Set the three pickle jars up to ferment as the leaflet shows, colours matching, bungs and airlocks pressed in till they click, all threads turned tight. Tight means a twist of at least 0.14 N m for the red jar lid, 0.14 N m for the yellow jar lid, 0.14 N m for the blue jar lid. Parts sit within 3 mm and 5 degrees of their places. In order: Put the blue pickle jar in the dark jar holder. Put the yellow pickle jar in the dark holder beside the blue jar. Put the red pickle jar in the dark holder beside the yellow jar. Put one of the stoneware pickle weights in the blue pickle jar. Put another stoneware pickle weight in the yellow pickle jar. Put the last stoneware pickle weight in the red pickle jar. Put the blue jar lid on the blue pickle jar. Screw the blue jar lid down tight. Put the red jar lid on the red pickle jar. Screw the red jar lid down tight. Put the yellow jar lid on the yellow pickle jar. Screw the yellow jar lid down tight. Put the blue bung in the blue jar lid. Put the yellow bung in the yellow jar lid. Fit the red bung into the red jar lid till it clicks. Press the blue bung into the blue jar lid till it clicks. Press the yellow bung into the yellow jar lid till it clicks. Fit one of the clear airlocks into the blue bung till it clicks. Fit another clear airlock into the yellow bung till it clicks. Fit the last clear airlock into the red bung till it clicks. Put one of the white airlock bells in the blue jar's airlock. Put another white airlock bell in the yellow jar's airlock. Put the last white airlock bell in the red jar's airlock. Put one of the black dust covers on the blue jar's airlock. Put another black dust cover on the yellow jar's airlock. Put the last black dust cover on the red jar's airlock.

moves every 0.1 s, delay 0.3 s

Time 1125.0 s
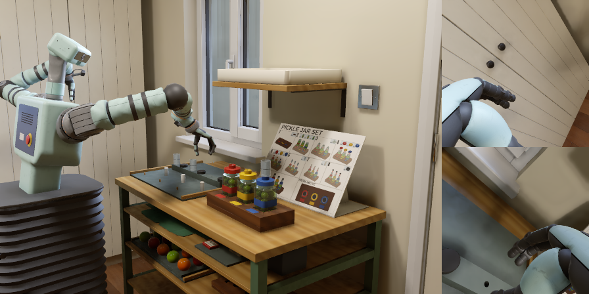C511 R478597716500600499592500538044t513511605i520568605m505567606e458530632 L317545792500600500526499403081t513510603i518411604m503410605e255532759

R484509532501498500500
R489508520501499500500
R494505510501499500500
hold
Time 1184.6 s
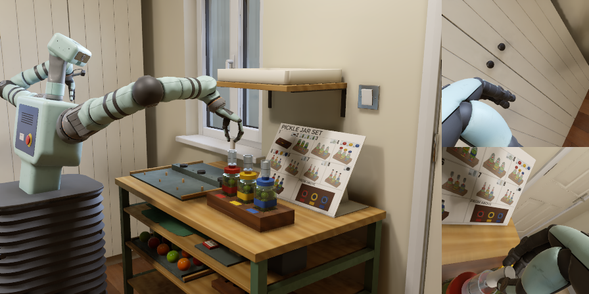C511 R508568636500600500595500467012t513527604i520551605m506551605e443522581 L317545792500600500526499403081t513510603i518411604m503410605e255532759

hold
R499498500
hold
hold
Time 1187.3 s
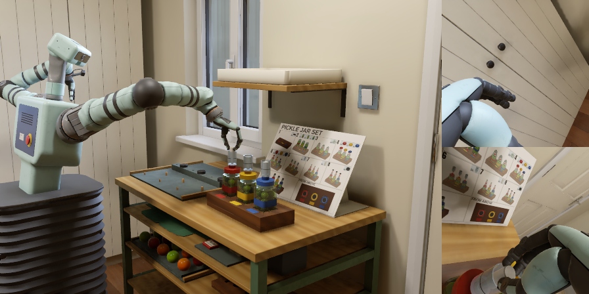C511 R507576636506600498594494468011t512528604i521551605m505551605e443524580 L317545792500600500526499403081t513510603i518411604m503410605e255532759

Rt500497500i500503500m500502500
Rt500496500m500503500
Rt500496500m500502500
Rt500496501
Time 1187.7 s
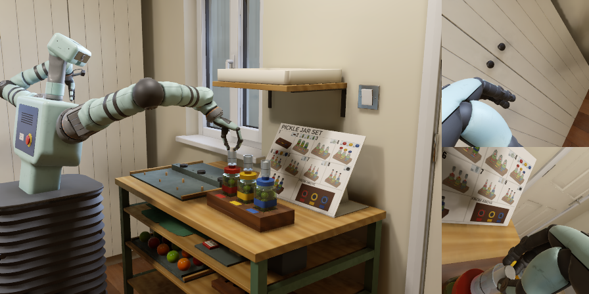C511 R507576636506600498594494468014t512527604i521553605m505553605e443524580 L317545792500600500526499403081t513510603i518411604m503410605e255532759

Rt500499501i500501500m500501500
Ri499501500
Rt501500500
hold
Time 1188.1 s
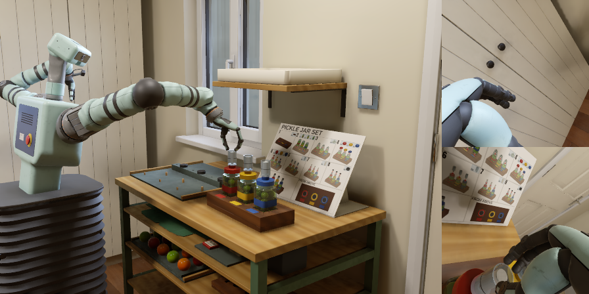C511 R507576636506600498594494468021t512522604i521556605m505556605e443524580 L317545792500600500526499403081t513510603i518411604m503410605e255532759

hold
R499491502501500503500t500495500i500505500m500505500
R499485506502499506500t500489500i500510500m500511500
R497488517t500487500i500513500m500514500e505490514
R494495530500498501500t500490500
R492503543500495500500
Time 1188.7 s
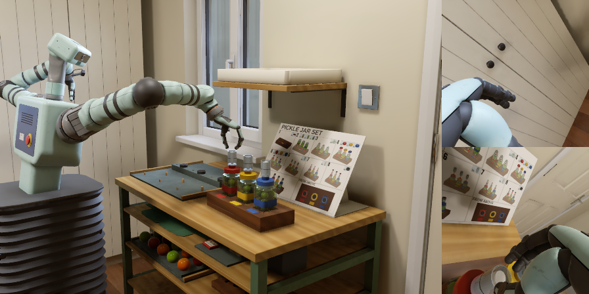C511 R507573637502600500595498468026t513520604i520559605m505559605e444523581 L317545792500600500526499403081t513510603i518411604m503410605e255532759

R491511552500492500500
R491516557500489500500
R490520558500486500500
R490525556501485500500
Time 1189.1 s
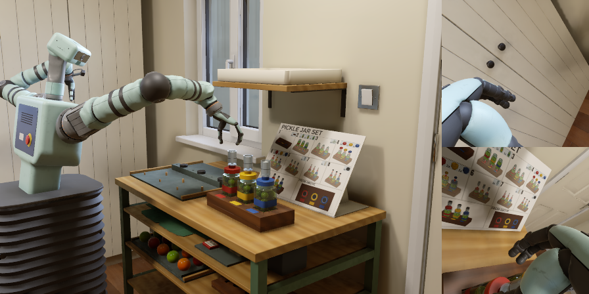C511 R505573652500600500596500473049t513509604i520570605m505571605e448520590 L317545792500600500526500403081t513510603i518411604m503410605e255532759

R491529553501486500500
R491536547501487499500
R493542540502489499500
R495543527502492500500
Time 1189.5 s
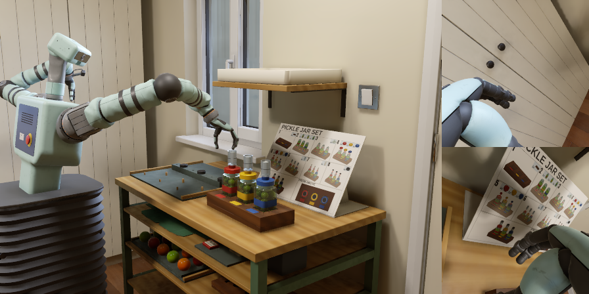C511 R501584678499600499600500493050t513508604i520570605m505571605e454521608 L317545792500600500526499403081t513510603i518411604m503410605e255532759

R497540515501495500500
R499530506
R499520500
R499509499
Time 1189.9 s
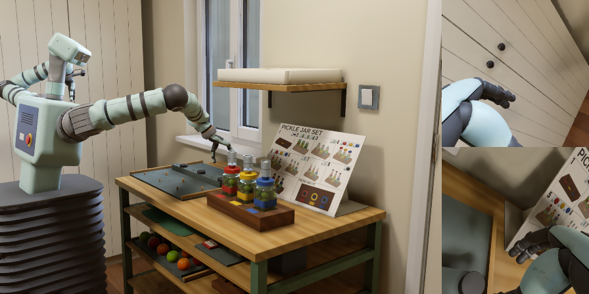C511 R499603694499600499600501508050t513508604i520570605m505571605e458530623 L317545792500600499526499403081t513510603i518411604m503410605e255532759

hold
hold
hold
hold
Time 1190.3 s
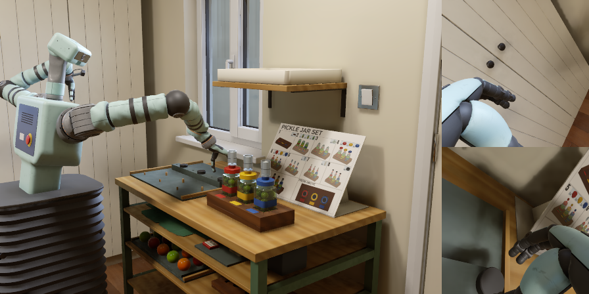C511 R498611695500600500600500509050t513508604i520570605m505571605e460536626 L317545792501600500526499403081t513510603i518411604m503410605e255532759

R500499498
hold
hold
R500498499
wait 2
R499504498
R499509498
R500513498
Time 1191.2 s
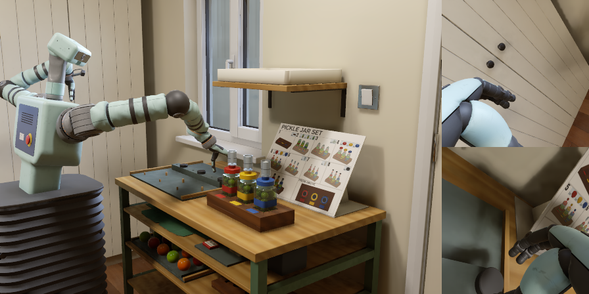C511 R499611695500600500600500509050t513508604i520570605m505571605e460536626 L317545792500600499526499403081t513510603i518411604m503410605e255532759

R500515498
R499512499
R499509499t500504500i500497500m500497500
R499504499t500510500i500492500m500492500
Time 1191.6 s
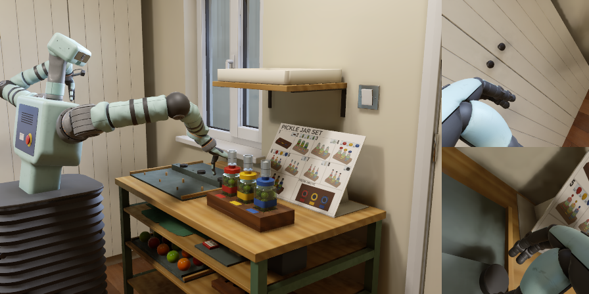C511 R499615695500600500600500509050t513508604i520570605m505571605e460538627 L317545792501600500526499403081t513510603i518411604m503410605e255532759

Rt500513500i500488500m500488500
Rt500507500i500492500m500491500
Rt500503499i500498499m500499499
R500499499t501507498i499498499m500499499
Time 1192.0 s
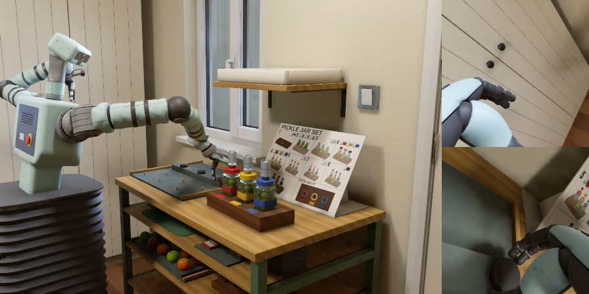C511 R498619695500600500600500509043t513512605i520567606m505568605e460540627 L317545792500600500526499403081t513510603i518411604m503410605e255532759

Rt501511498i499497499m500498499
Rm500497499
Rt501510498i500494499m500495499
Ri500493499
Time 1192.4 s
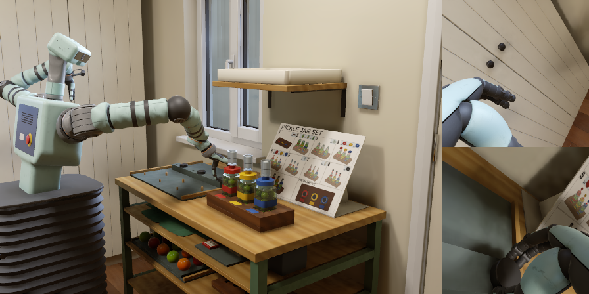C511 R498619695500600500600500509033t513517604i520562605m505562605e460541627 L317545792501600500526499403081t513510603i518411604m503410605e255532759

hold
R500497498
R501492496
R503486492
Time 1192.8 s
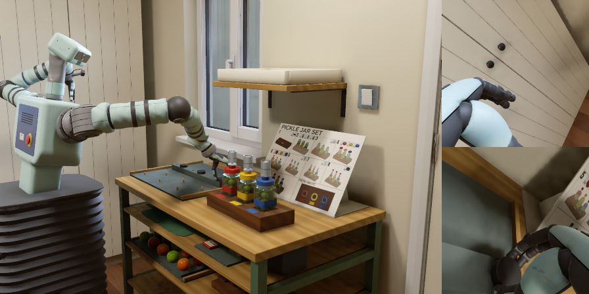C511 R498619695500600500600500509031t513518604i520562605m505562605e460541627 L317545792500600500526499403081t513510603i518411604m503410605e255532759

R509481481
R515478469500502500500
R521475459500506500500
R524473452500508500500
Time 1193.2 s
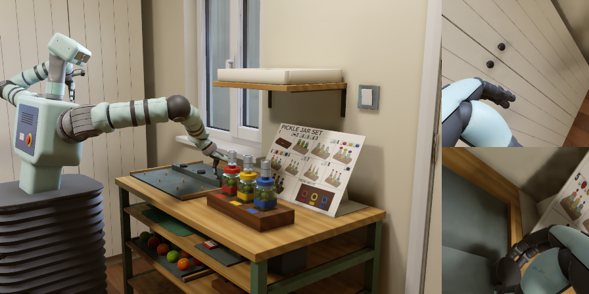C511 R499616693500600500600500509031t513518604i521562605m505562605e460539625 L317545792500600499526499403081t513510603i518411604m503410605e255532759

R526472449500510500500
R527471448500513500500
R526471448499515500500
R525471449499516500500
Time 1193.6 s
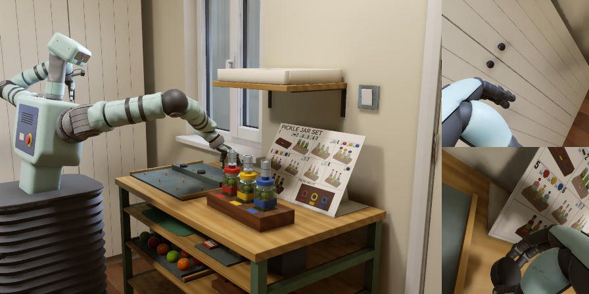C511 R508606676500600500600500501031t513518604i521562605m505562605e458533611 L317545792501600499526499403081t513510603i518411604m503410605e255532759

R525471448500517500500
R524471447500517500500
R522471446499516500500
R521471446499516500500
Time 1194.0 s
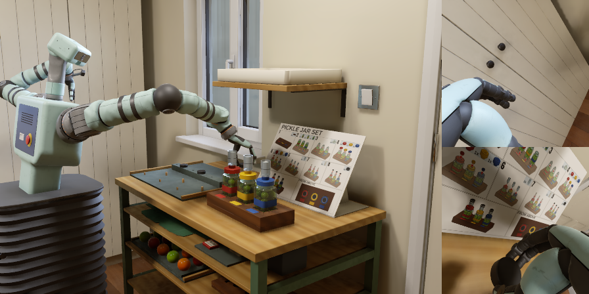C511 R520594653500600500598500480031t513518604i521562605m505562605e455529599 L317545792500600500526499403081t513510603i518411604m503410605e255532759

R519471446499515499500
R515471446499513499500e495494493
R508473447499510500500e493494490
R501477450500508499500
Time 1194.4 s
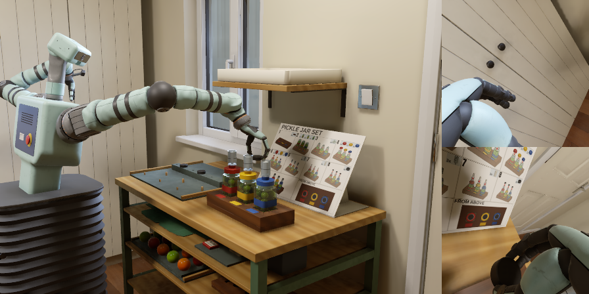C511 R530581629499600501590501456031t513518604i521562605m505562605e451527592 L317545792500600500526499403081t513510603i518411604m503410605e255532759

R497487458500505499500
R495498468499503500500
R496508480
R497513491
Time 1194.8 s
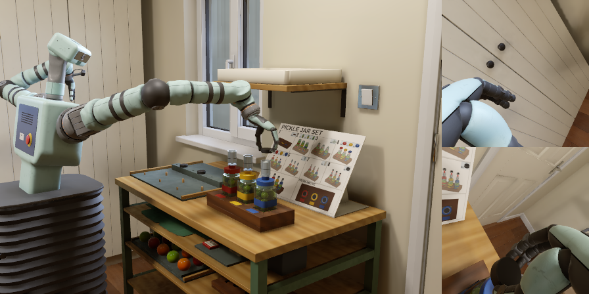C511 R535570605500600501581501441031t513518604i521562605m505562605e447525586 L317545792500600500526499403081t513510603i518411604m503410605e255532759

R498508498
hold
hold
hold
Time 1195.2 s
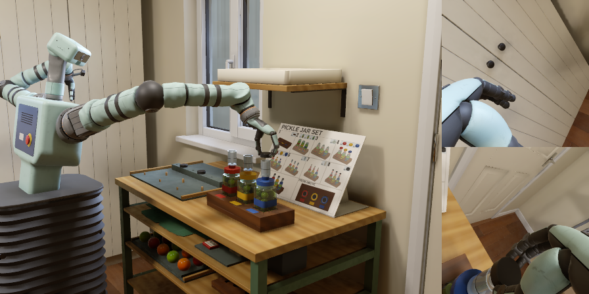C511 R533573596500600500579500439031t513518604i521562605m505562605e445526581 L317545791500600500526499403081t513510603i518411604m503410605e255532759

hold
hold
R498498501
hold
hold
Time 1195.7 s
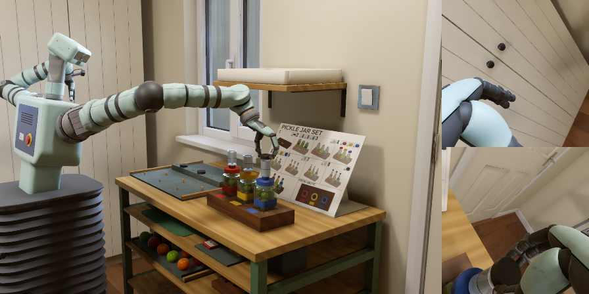C511 R533574596500600500579500439031t513518604i521562605m505562605e445526581 L317545792500600500526499403081t513510603i518411604m503410605e255532759

hold
R499499499
R499501500
R499502500
R499503500
R499503500
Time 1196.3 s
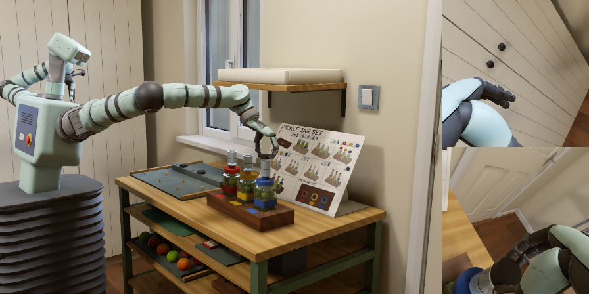C511 R533574596500600500579500439031t513518604i521562605m505562605e445526581 L317545792500600500526499403081t513510603i518411604m503410605e255532759

R499503500
hold
hold
hold
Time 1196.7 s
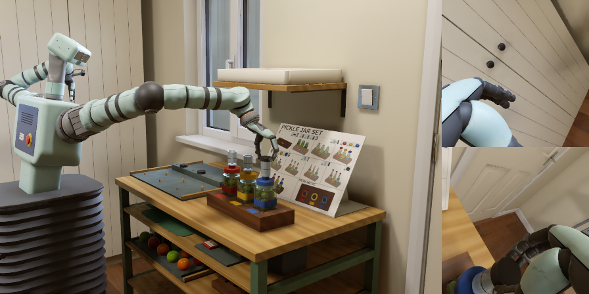C511 R533576596500600500579500439031t513518604i521562605m505562605e445527581 L317545792500600500526499403081t513510603i518411604m503410605e255532759

R499501499
R499503499
R498502500
R498501500t500507499i499495499m500497499
R499500499t500503500i500498500m500499500
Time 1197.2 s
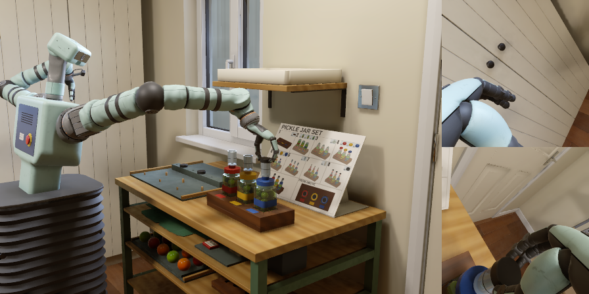C511 R533577596500600500579500439031t513518604i521562605m505562605e445527581 L317545792500600500526499403081t513510603i518411604m503410605e255532759

Rt500499500i500501500m500501500
Rt500499500i500502500m500502500
Rt500498500i500502500m500502500
Rt500498500i500503500m500503500
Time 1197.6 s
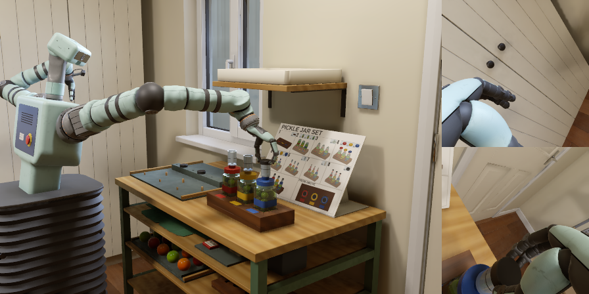C511 R533578596500600500579500439032t513517604i521562605m505562605e445527581 L317545792500600500526499403081t513510603i518411604m503410605e255532759

Rt500495500i500504500m500504500
hold
Ri499502500
hold
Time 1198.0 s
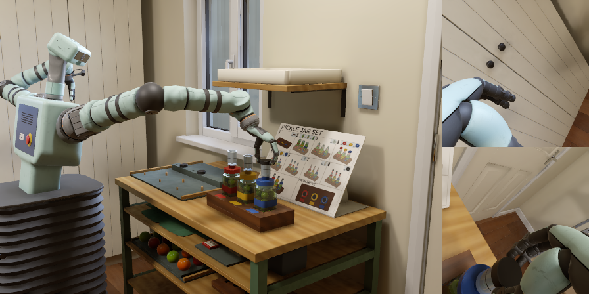C511 R533579596500600500579500439037t513515604i521565605m505565605e445527581 L317545792500600500526499403081t513510603i518411604m503410605e255532759

Rt500499500
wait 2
R499490500t500497500i500503500m500503500
R498481501
R495473507
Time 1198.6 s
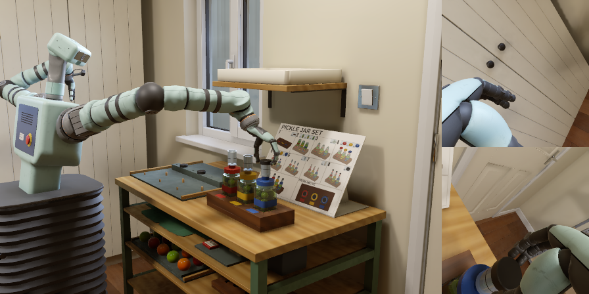C511 R533578596500600500579500439044t513511604i520568605m505568605e445527581 L317545792500600500526499403081t513510603i518411604m503410605e255532759

R492469515500499500500
R486474528500497500500
R480484541500495500500
R477495551500492500500
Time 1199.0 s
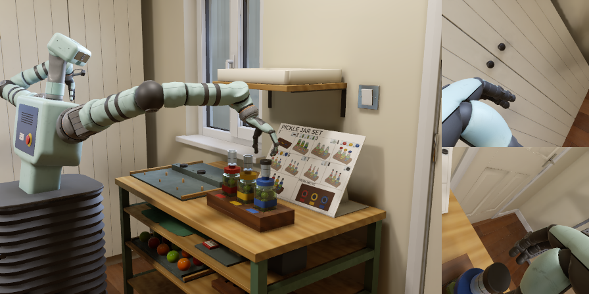C511 R532570598500600500580500440049t512509604i520570605m505570605e445526581 L317545791500600500526500403081t513510603i518411604m503410605e255532759

R475504556500490500500
R474510557500489501500e505494513
R473513557501487501500e507494516
R473514557501485501500
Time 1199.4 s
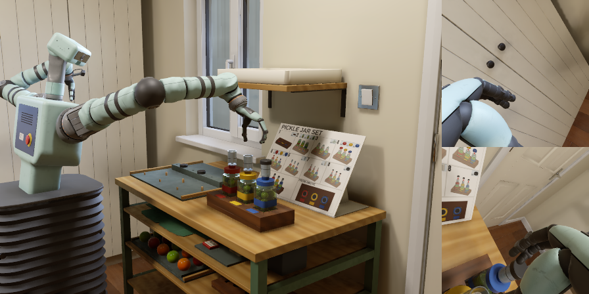C511 R524565618501600500585499448049t512508604i520570605m505570605e445523582 L317545792500600500526499403081t513510603i518411604m503410605e255532759

R473514557501484501500
R474514557501484500500
R474514557501483500500
R474515557500482501500
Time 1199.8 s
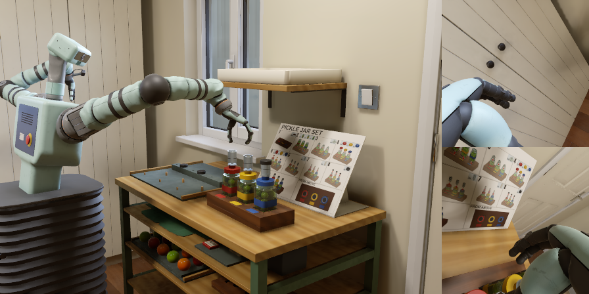C511 R512571643500600500594500466049t512508604i520570605m505570605e447521588 L317545792500600500526499403081t513510603i518411604m503410605e255532759

R474514557500482501500
R473515557501483501500
R473515556501484500500e508502538
R474514556501484500500
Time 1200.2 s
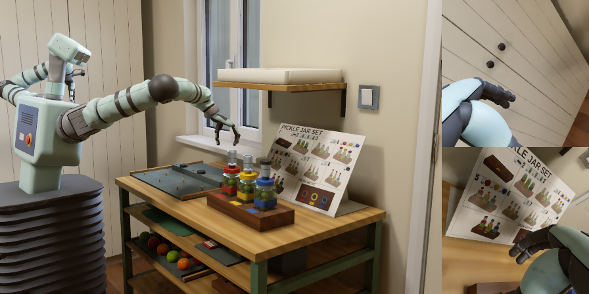C511 R501578669500600499600500492049t512508604i520570605m505570605e452521599 L317545792500600500526499403081t513510603i518411604m503410605e255532759

R474514557501485501500
R474517556501486501500
R475520555501488500500
R476525551502490500500
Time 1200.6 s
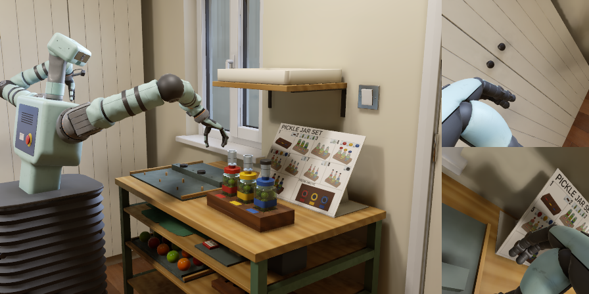C511 R490584695500600499599500516049t512508604i520570605m505570605e456522616 L317545792500600500526499403081t513510603i518411604m503410605e255532759

R478531546501492500500
R484535534501495500500
R490536520501497500500
R495530509
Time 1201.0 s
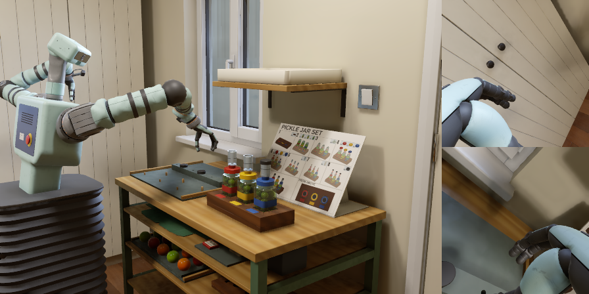C511 R480594719500600499594500533049t512508604i520570605m505570605e456527636 L317545792500600500526499403081t513510603i518411604m503410605e255532759

R498521502
R499510499
R499502499501499500500
hold
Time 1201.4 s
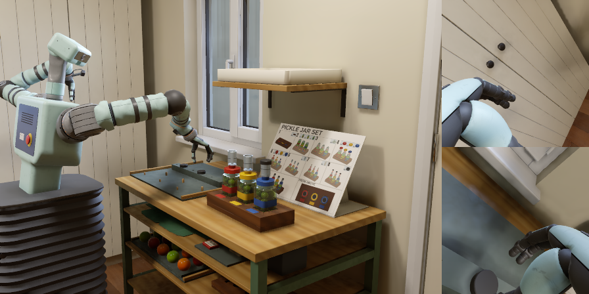C511 R476609727500600499593501536049t512508604i520570605m505570605e455537648 L317545792501600499526499403081t513510603i518411604m503410605e255532759

hold
hold
hold
R501499498
hold
